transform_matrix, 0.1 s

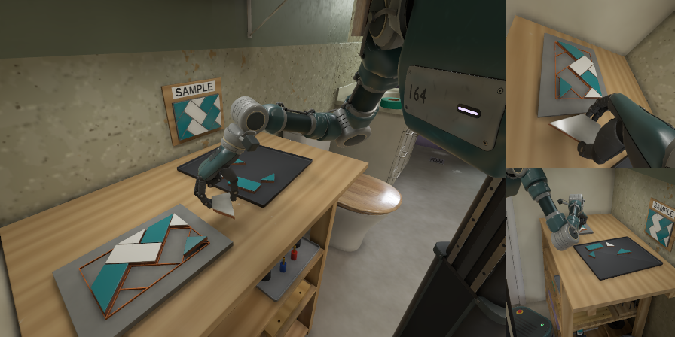R 392 -211 70, -12 1 -99, 97 22 -11, 44, tips 15 16 124, 24 75 125, 6 76 125, -10 43 56, -22 42 51. Base. Camera 294 263 424, 3 -87 -49, -100 -2 -1
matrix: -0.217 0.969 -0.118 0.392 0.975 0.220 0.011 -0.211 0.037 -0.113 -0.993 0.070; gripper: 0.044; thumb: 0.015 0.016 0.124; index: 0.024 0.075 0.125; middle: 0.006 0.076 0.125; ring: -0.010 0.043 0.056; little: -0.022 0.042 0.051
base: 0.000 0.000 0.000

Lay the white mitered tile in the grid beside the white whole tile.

matrix: -0.385 0.914 -0.127 0.410 0.922 0.387 -0.005 -0.188 0.045 -0.119 -0.992 0.070; gripper: 0.030; thumb: 0.016 0.029 0.122; index: 0.023 0.069 0.124; middle: 0.006 0.070 0.124; ring: -0.010 0.042 0.056; little: -0.021 0.041 0.051
